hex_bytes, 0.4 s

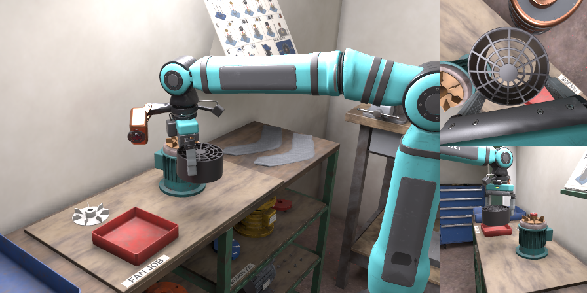R -72 485 1051, 6 100 1, 25 0 -97, 109. Camera 654, 1 39 92, 100 -2 0

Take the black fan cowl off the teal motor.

772819BC57F382B7FE174
